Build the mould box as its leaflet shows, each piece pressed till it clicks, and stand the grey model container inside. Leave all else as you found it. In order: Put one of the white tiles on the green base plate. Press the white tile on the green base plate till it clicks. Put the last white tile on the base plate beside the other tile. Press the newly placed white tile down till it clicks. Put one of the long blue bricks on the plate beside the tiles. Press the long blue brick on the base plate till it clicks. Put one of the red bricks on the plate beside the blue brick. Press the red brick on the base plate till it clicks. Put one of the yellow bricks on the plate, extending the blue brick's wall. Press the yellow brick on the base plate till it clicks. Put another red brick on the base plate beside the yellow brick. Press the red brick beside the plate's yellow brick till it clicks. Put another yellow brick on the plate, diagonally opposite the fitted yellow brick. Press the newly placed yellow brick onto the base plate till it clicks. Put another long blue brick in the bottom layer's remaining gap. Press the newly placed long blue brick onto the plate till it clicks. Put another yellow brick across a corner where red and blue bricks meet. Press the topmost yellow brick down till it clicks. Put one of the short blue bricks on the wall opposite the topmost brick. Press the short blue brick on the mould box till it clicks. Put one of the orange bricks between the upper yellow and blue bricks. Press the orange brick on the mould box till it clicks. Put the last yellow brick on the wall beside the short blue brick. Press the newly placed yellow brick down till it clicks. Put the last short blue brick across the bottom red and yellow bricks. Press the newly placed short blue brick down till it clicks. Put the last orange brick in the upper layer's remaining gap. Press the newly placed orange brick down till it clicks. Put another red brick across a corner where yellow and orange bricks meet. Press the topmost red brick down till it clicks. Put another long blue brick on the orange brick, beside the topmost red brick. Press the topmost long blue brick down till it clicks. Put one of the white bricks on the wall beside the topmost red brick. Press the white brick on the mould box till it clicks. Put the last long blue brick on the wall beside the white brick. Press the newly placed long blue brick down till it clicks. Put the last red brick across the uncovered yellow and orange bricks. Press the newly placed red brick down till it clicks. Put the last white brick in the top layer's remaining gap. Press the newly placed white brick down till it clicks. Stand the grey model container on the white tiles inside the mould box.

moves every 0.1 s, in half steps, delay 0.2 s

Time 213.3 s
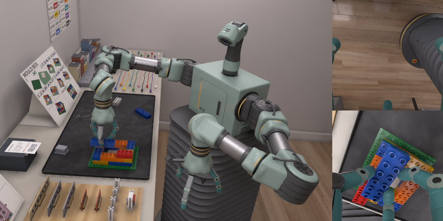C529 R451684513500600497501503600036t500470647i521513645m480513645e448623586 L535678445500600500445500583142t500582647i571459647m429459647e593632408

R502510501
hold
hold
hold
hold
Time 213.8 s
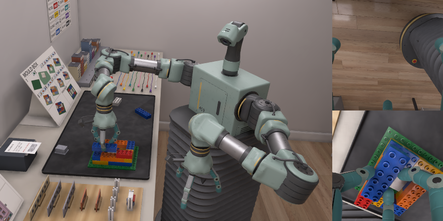C529 R452686512500600497499503600036t500470647i521513645m480513645e448624585 L535678445500600500445500583142t500582647i571459647m429459647e593632408

R502498501
R501498503
hold
R501498503
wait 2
R501500503
R498504504500502500500
R498512504
R500520504
R503524504
R504524502
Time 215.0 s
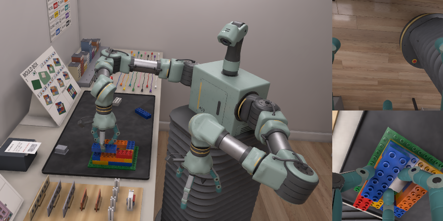C529 R451688513500600497500503600036t500470647i521513645m480513645e447626585 L535678445500600500445500583142t500582647i571459647m429459647e593632408

R504520502
R502514501
R502510501
R501506503t500508497i499496499m499497500
R501504503t500503499i500498500m499498500
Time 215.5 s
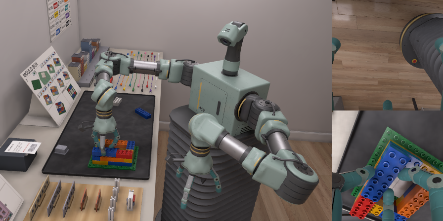C529 R451693513500600497500503600036t500470647i521513645m480513645e447628585 L535678445500600500445500583142t500582647i571459647m429459647e593632408

Rt500499500i501500500m499500500
Rt500498500i502501500m498501500
Rt500497500i504501500m496502500
Rt500496500i505502500m495502500
hold
Rt500499500
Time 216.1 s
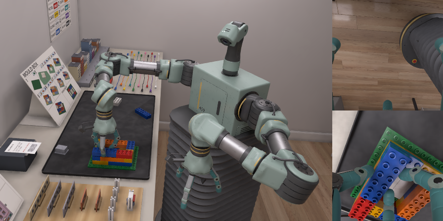C529 R451693513500600497500503600041t500467647i522515645m478515645e447629585 L535678445500600500445500583142t500582647i571459647m429459647e593632408

Ri503501501m497501501
Ri503501501m496501501
Ri504501501
Rm497501501
Ri502500501
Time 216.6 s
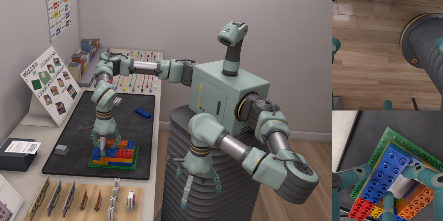C529 R451693513500600497500503600050t500466647i528517646m472517646e447629585 L535678445500600500445500583142t500582647i571459647m429459647e593632408

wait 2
R502484501m499500500
R502470501t500504500i496498500m503498500
R503462499497500501500t500512500i489494500m510494500
R502466496
R501476489496500500500t500503499i496497499m503498499
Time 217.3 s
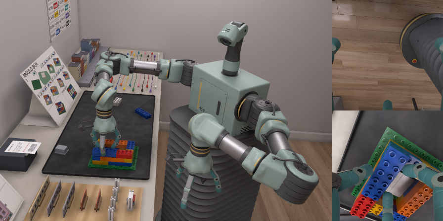C529 R451690512500600497500503600045t500470647i526515647m474516646e447627585 L535678445500600500445500583142t500582647i571459647m429459647e593632408

R500488482494502499500t500506498i492495497m508495497
R500496478t500501500i498499500m501499500
R502504479494502499500t500505499i495497498m505497499
R503510486t500506498i493496497m506496498
R501518494497500501500t500500501i499500500m500500501
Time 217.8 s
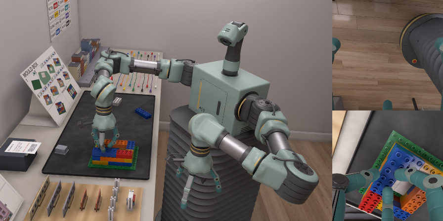C529 R451688509501600493501507600026t500478646i518510646m482511645e447626583 L535678445500600500445500583142t500582647i571459647m429459647e593632408

R500528500t500501500i497498500m502499500
R501536503t500496502i505503503m496502502
R503540504t500498501i505503502m496502502
R502548505i507504503m495503503
R502546505i507505504m494505504
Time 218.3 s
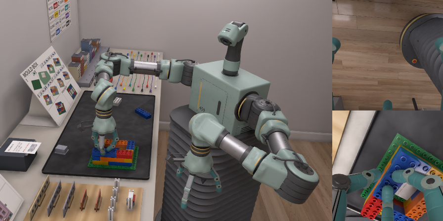C529 R452691508500600492501508600020t500479646i515507644m485508643e447629583 L535678445500600500445500583142t500582647i571459647m429459647e593632408

Ri507506505m493505505
Ri507507506m492506506
Rm491505506
Ri508507507m490506507
Ri509507507
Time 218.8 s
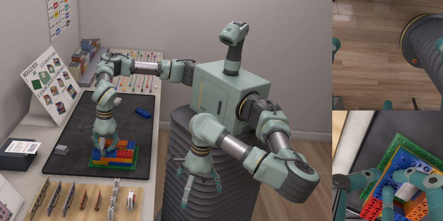C529 R452692508499600492501508600021t500478647i515509642m486509642e447629582 L535678445500600500445500583142t500582647i571459647m429459647e592632408

R501518503i510507508m489506508
R500478500i511508508m487506508
R499444515501504498500i513508508m486507508
R500418543498512499500i513507507m485506507
R502416587497524501500t500492500i517508502m485506502
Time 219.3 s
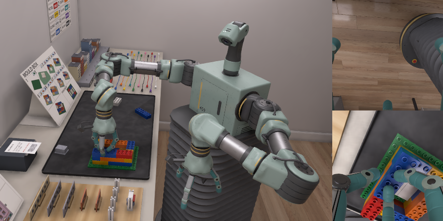C529 R451689508500600493501507600031t500478647i520514649m479514649e447627582 L534678445500600500445500583142t500582647i571459647m429459647e593632408

R503442628500536500500t500484500i511505497m491505497
R500472658503548499500i505502495m496503495
R498490671504556497500i500499496m500501496
R498498675503562499500m501500498
R498498675504566497500
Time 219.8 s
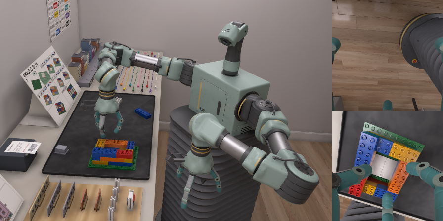C529 R451678532498600493527507596060t500463647i533520647m467519647e449622606 L535678445500600500445500583142t500582647i571459647m429459647e593632408

R501498674504570497500
R501498674504572497500
R501498674504574497500
R501498674504574497500
R501500674505574496500
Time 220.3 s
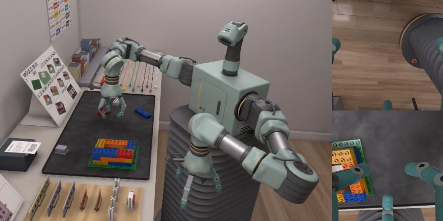C529 R450678567497600496569505572059t500462647i533519647m467519647e462627639 L535678445500600500445500583142t500582647i571459647m429459647e593632408

R501500674505574496500
R499498674504572497500
R498498675504570497500
R498498675502568496500
R498498675502564496500
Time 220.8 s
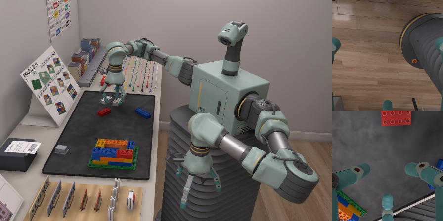C529 R449679603498600499596502529059t500462647i533519647m467519647e484635664 L534678445500600500445500583142t500582647i571459647m429459647e593632408

R498508671502560496500e601530553
R499528665504552497500e591530541
R499554640503542499500e577536529
R500580599503528499500
R500588559
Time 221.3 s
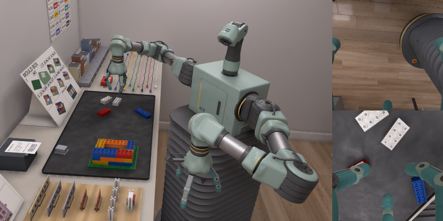C529 R448683637500600499599500488059t500462647i533519647m467519647e505642675 L534678445500600500445500583142t500582647i571459647m429459647e593632408

R501578528
R502552510
R504526502
hold
hold
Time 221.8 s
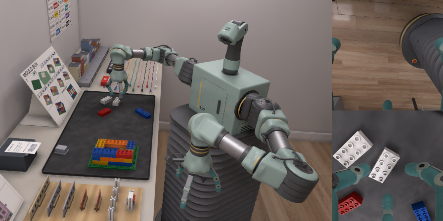C529 R448697645500600500598500482059t500462647i533519647m467519647e510646676 L534678445500600500445500583142t500582647i571459647m429459647e593632408

R502498501500502500500
hold
hold
R503502499
R501510498
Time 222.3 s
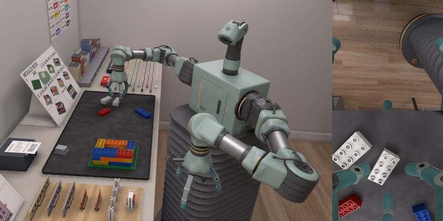C529 R448697645500600500598500481059t500462647i533519647m467519647e510646676 L534678445500600500445500583142t500582647i571459647m429459647e593632408

R501522498
R502530501
R502530501
R502526501
R503516499
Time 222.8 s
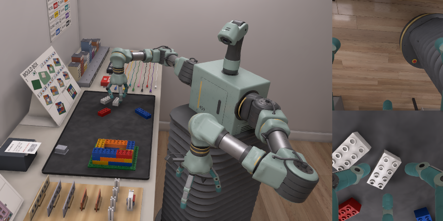C529 R448702645500600500598500481059t500462647i533519647m467519647e511647676 L534678445500600500445500583142t500582647i571459647m429459647e593632408

hold
hold
Rt500504500i496498500m504498500
Rt500512500i489494500m511494500
Rt500512500i489494500m511494500
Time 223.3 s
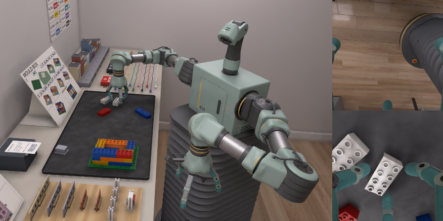C529 R448704645500600500598500481058t500463647i532519647m468519647e511648676 L534678445500600500445500583142t500582647i571459647m429459647e593632408

Rt500512500i489494500m511493500
Rt500502499i498498499m502498499
Rt500505497i495495496m505495496
Rt500507496i494494495m507494495
Rm506494497
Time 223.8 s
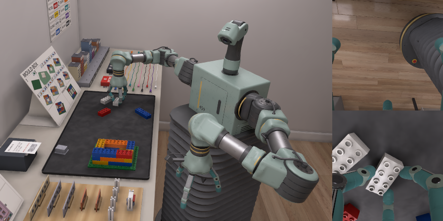C529 R448704645500600500598500481040t500470647i523515647m477515647e511648676 L534678445500600500445500583142t500582647i571459647m429459647e593632408

Rt500511497i496495499m506493498
Rm505492498
Rt500510497i498494499m503493498
hold
Ri499493499m502492499
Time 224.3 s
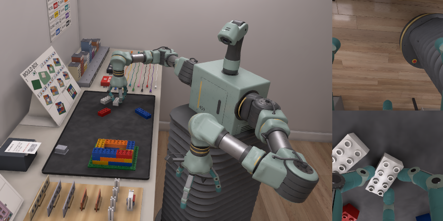C529 R448704645500600500598500481035t500471647i520513645m481514645e511648676 L534678445500600500445500583142t500582647i571459647m429459647e593632408

hold
hold
R503496499i499493499m501492498
hold
hold
R504462497i500493498m500493498e496498500
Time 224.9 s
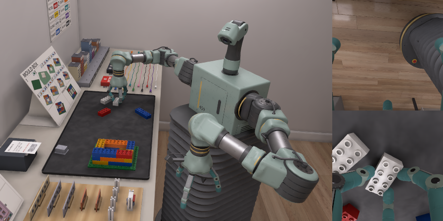C529 R448704645500600500598500481035t500470647i520513646m481513646e511648676 L534678445500600500445500583142t500582647i571459647m429459647e593632408

R505426491e491488500
R509392471
R515380442500498500500
R525402402500496500500
R531434372500496500500
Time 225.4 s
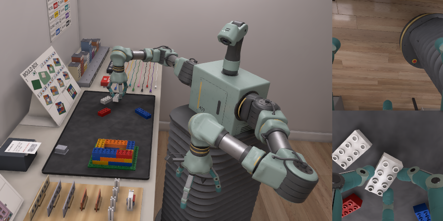C529 R449693642500600500598500481035t500470647i520513645m480513645e508645676 L534678446500600500445500583142t500582647i571459647m429459647e593632408

R537466352500494500500e422482468
R540484343500494500500e408482456
R541494341499494502500
R540496338499494502500
R542496339499494502500
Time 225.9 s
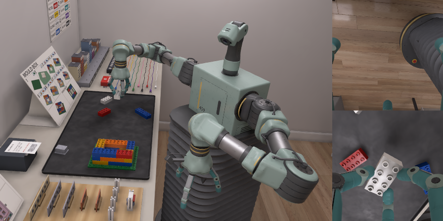C529 R455683615499600501599501485035t500470647i520512645m480513645e493640669 L534678445500600500445500583142t500582647i571459647m429459647e593632408

R543496337497494501500t500512496i501493499
R543498337497494501500
R543498337497492501500e381434360
R543498337
R543498337498494499500
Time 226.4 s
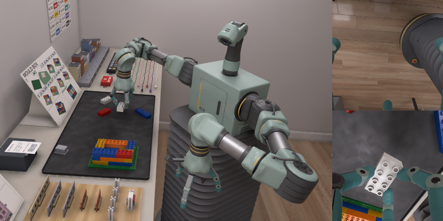C529 R462682583498600501599503489035t500470647i520512645m480513645e468627649 L534678445500600500445500583142t500582647i571459647m429459647e593632408

R544500335497494501500
R544500335497494501500
R544500335497494501500
R543498342497494501500
R542498357
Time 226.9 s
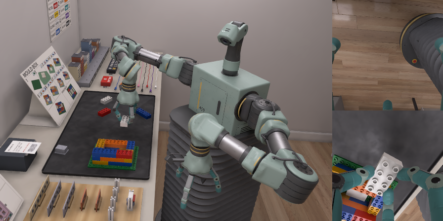C529 R471682550497600501600503493035t500470647i520512645m480513645e451620612 L534678445500600500445500583142t500582647i571459647m429459647e593632408

R535500378498496499500e492494360
R525508414
R515518449
R508520477
R504518493
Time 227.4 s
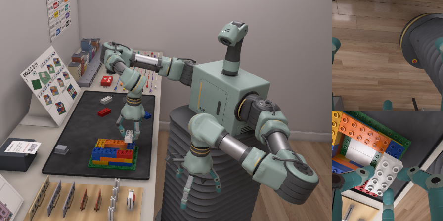C529 R477683524497600501600503496035t500470647i520512645m480513645e448619585 L535678445500600500445500583142t500582647i571459647m429459647e593632408

R501510498
R500504500499498502500
hold
hold
hold
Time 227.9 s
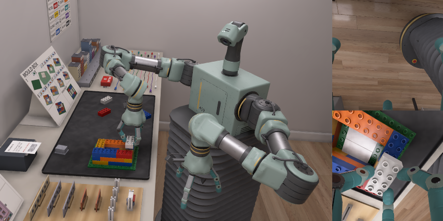C529 R478686522497600500600503497035t500470647i520512645m480513645e448621583 L535678445500600500445500583142t500582647i571459647m429459647e593632408

hold
hold
R500498504
hold
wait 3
R502500505
